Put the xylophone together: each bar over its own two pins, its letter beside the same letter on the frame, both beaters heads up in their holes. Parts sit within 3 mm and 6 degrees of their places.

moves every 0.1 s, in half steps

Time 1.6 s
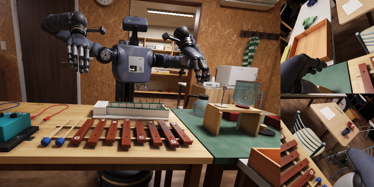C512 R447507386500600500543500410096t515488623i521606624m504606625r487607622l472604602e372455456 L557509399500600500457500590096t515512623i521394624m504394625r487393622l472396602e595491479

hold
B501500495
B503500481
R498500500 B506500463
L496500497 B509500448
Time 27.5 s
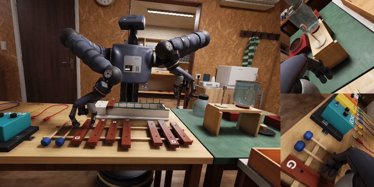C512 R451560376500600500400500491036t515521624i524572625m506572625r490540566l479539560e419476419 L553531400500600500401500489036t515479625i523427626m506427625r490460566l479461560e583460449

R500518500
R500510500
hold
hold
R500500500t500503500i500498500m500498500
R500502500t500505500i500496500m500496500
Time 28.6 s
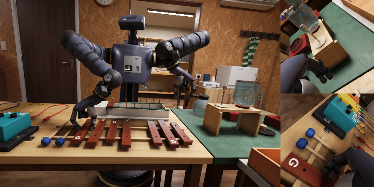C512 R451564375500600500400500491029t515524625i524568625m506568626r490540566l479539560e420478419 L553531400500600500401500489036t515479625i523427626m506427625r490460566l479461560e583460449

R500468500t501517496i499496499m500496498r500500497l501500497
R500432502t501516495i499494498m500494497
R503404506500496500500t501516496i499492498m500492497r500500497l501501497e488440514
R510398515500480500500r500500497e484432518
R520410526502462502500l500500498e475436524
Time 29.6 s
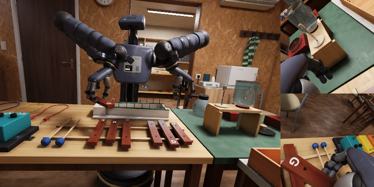C512 R463537391499600500437499422026t515527624i523568625m506568625r490541558l479541553e408457427 L551532398500600500401500489036t515479625i523427626m506427625r490460566l479461560e581461448

R540500555500420500500r500501498l500501498e468488516 L452524456
R539502553502420500500e466496515 L440536443
R539500553502420500500e462498515 L438548442
R539500553502420498500r499502499e462500517 L452568454
R540500555500420498500e464502517 L470582470
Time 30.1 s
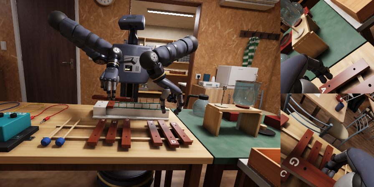C512 R474538406500600500509500400026t515527624i523568625m506568625r490542556l478542551e399455431 L536546384500600501401500489036t515479625i523427626m506427625r490460566l479461560e563470438

R540498555500420500500e466504515 L486574486
R542498555500420500500e471504512 L496554497
R542500555502420500500e475502509 L500528500
R539500553502420500500e487498508
R539500553502420498500e499488506
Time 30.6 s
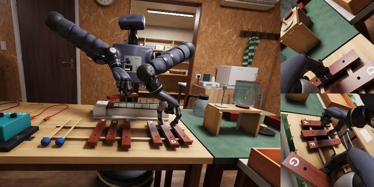C512 R485537421499600499576500435026t515527624i523568625m507568625r490543556l478542551e393455434 L535556383500600500401500489036t515479625i523427626m506427625r490460566l479461560e560478435

R539500553502422498500e515478504
R537500548502428500500
R534500544502432500500 L502500500
R531500538500438498500e524504487
R529504536500444498500e511540474
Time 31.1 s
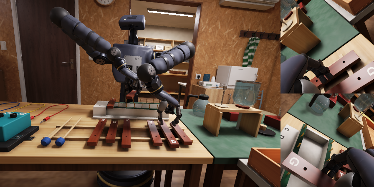C512 R495537434500600499600500494026t515527624i523568625m507568625r490543556l478542551e400450434 L536556383500600500401500489036t515479625i523427626m506427625r490460566l479461560e560478435

R520516528502456500500e510546472
R510532515500476500500e515534478
R505532505500490500500e514518486
R502516502e507508493
Re500504498
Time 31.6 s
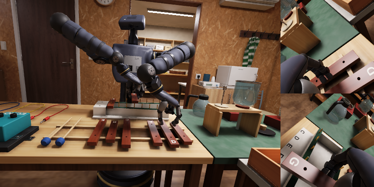C512 R497543437500600500599500511026t515527624i523568625m507568625r490543556l478542551e403457429 L535556383500600500401500489036t515479625i523427626m506427625r490460566l479461560e560478435

hold
hold
R500504502 L500512502
R498508502502500500500 L500524502
R498512500 L500530500
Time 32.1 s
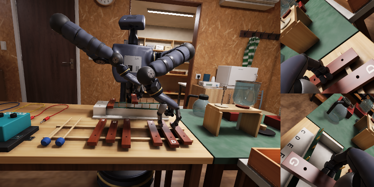C512 R497544437500600501599500510026t515527624i523568625m507568625r490543556l478542551e403458428 L535559383500600500401500489036t515479625i523427626m506427625r490460566l479461560e559480435

R500514498 L498530498
R500516500 L500524500
R500518502 L502516502
R500518502 L502508502
R500516500
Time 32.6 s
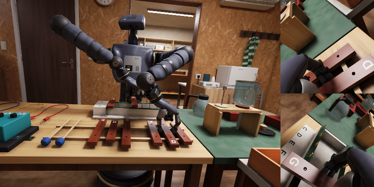C512 R497549437500600501599500510026t515527624i523568625m507568625r490543556l478542551e404460427 L535564383500600500401500489036t515479625i523427626m506428625r490460566l479461560e559483435

R500516500
R500516500e501516494
R500510500e499514496
Re502506500
hold
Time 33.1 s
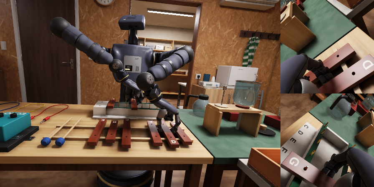C512 R497552437500600501599500510026t515527624i523568625m507568625r490543556l478542551e405463426 L535564383500600500401500489036t515479625i523427626m506427625r490460566l479461560e559483435

hold
R500500500t501511497i500494499m499494498 L500502500t500494500i500506500m500504500
R500502500t500504499i500498499m500498499 L500504500m500505500
Rt500499500i500501500m500501500 Lt500494500i500507500m500505500
R500498500t500498500i500502500m500502500 Lt500499500i500502500m500505500
R500486500t500497500i500504500m500503500 Lt500495499i500504499m500501500
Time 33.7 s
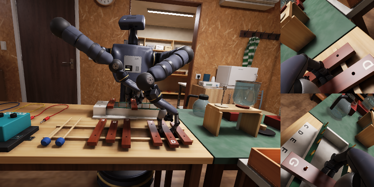C512 R497552437500600501599500510030t515525624i524569625m506569625r490543556l478542551e405463426 L535564383500600500401500489028t515476625i524432626m506432626r490460566l479461560e559484435

R500470498m500503500 L500498500t501488497i500506498m500503498r500500498l500500498
R499450492t500497500i500502500 L500486500t502482495i499508498m500505498r500500497
R493436481r500499502l500499501 L500466500t502482495i499509498m499507498l501500497
R485452451r500498506l501498505 L498432502i499510497m499508497r500500497l501499497e507456505
R477478420r500498505l500498504 L499404504500506500500r500500497e513438510
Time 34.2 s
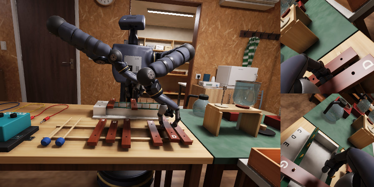C512 R495540431500600501599500510036t515522624i524572625m506572625r490542558l478540552e398462429 L535556384500600500401500489026t515473624i524432626m506432625r490460563l479461557e560479435

R468494395500500502500r500497505 L497398510500520500500r500500497l501500498e525428519
R464498380r500498503l501499503 L497412523502536500500r500500497l500500498
R465500375498502500500r500499503e487542496 L497444537502556500500
R465502375e501534492 L494476545500572500500m500507498r500499497l500500498
R464504378r500500502l500500502e514532486 L494494549500578500500
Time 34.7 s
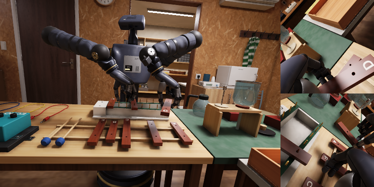C512 R486539400500600501600500509036t515521624i524572625m506572625r490539564l479539557e393474428 L534538391500600500405500531026t515474624i524433625m506432625r490460559l479460553e571462443

R467512385r500501501e524532483 L495498551500580500500r500499498l500499498
R474540409r500501501 L493500551502580502500
R481566436r500501501l500500501 L493500551502580502500
R492570467 L493500551500580500500r500499499l500499499e569494551
R496560488 L493498551500580500500e568496556
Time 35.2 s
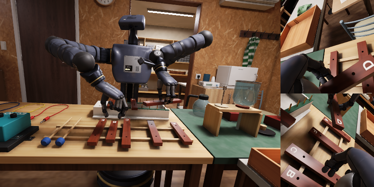C512 R479551378500600501600500510036t515521624i524572625m506572625r490540566l478539559e399485424 L532538404500600500453500588026t515474624i524433625m506432625r490459557l478459551e590459455

R500534500 L493498551500580500500e568504559
L495500551500580502500i498510498r499499499e567512566
L495500551502580502500e564514568
L495500551502580500500e555514565
L493500551500580500500e551526562
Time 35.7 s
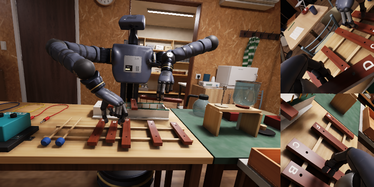C512 R479555378500600500600500510036t515521624i524572625m506572625r490540566l478539559e399487424 L531538419500600501527499596026t515474624i524433626m506432625r490458556l478458551e607461472

L492500549500578500500e544528555
L494498547500576500500
R500500500 L494498543500572502500
L493500541502570502500e519526522
L493500541502570500500e520548512
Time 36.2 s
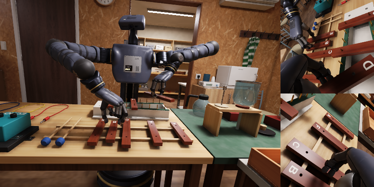C512 R479555378500600500600500509036t515521624i524572625m506572625r490540566l478539559e399487424 L529537431500600500583500556026t515474624i524433626m506432625r490458556l478458551e615467483

L495502541500568500500e512548502
L497506539500562500500
L496514531500548500500
L496530517500526500500
L499532506500510500500
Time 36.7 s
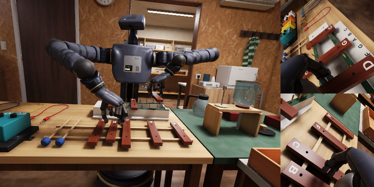C512 R479555378500600500600500509036t515521624i524572625m506572625r490540566l478539559e399487424 L527541440500600500599500512026t515474624i524433626m506432625r490458556l478458551e617476482

L500518500t503483495r500499500
hold
hold
R498512500 L500502502502498500500
R498524500 L502506502504496501500
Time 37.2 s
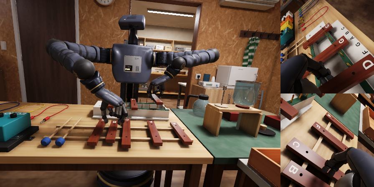C512 R479556378500600500600500509036t515521624i524572625m506572625r490540566l478539559e399488424 L527544440500600500599500511026t515474624i524433626m506432625r490457556l478458551e617477481

R500530502 L502510500
R500528500498502500500 L500512500
R500524500 L500516500
R500516500500500500500 L500516500
R500508502 L500516500
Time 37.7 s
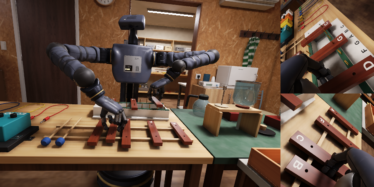C512 R479563378500600500600500508036t515521624i524572625m506572625r490540566l478539559e400492423 L528547440499600502599500512026t515474624i524433626m506432625r490457556l478458551e617479481

L500518500
L500518500
L500514500e495498493
L500508502
hold
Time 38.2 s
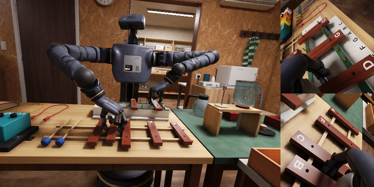C512 R479564378500600500600500509036t515521624i524572625m506572625r490540566l478539559e400492424 L528551440499600502599500512026t515474624i524433626m506432625r490457556l478458551e616479480

L500500500
R500500500
Rt500504500i500497500m500496500 L500500500t502487497i499508498m500506498
Rt500505500i500496500m500495500 Lt501496499i500503499m500502499
R500502500i500496500 Lt500501500i500499500m500499500
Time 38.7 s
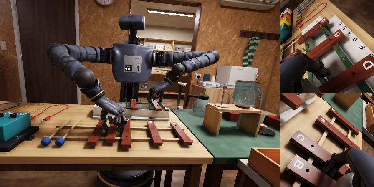C512 R479564378500600500600500509031t515524624i524570625m506570625r490540566l478539559e400492423 L528552440499600502599500512027t515474624i524433626m507432625r490457556l478458551e616479480

Rt500504500i500496500m500495500 Lt500502500i500498500m500498500
Rt500499500i500501500m500499500 Lt500503500i500497500m500497500
Rt501506499i499498500m500497499r500500499 Lt500504500i500496500m500496500
R500498500t501512497i499496499m500496498r500500497l501501498 Li500495500r500502503l500501504
R500488500t501517495i499493498m500493497l501501497 Lt500502500i500497500r500503504l500501503
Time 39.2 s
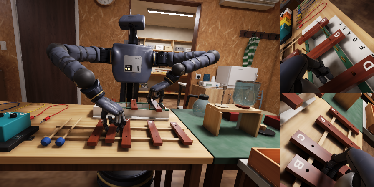C512 R479564378500600500600500509028t515526624i523568625m506568625r490540565l478539559e400492423 L528552440499600502599500512036t515479624i524428626m507427625r490457557l478459552e616479480

R500472500t501515496r500500497e496480501 L500502500i500499499r500502506l501502506
R500440502t501515496i499492498m499492497r500500497l501500498e492460503 Ll501501503
R499412506l501500498e485448508 L500498502l500500503
R499398524r500500497l500500498e476446513 L500486502r500500502l500500502
R499408551l500500498e466446521 L498474500i500501500r500500502
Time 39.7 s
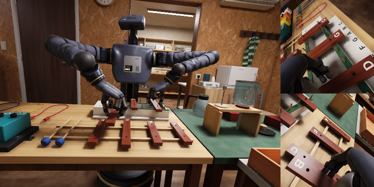C512 R479549379500600500600500509026t515527624i523568625m506568625r490540561l479539555e397482425 L528552440499600502599500512037t515479624i524427625m507427625r490459563l478460557e616480480

R495436581r500501497l500500498e452452531 L495452495r500500502
R494470608500498500500e446466535 L490438487r500500502l501500501
R494490622r500501498l500501498e446476537 L477452461r500500502
R493496626e452478537 L463476434500502500500l501500501
R493500626502498500500e456478536 L452492410
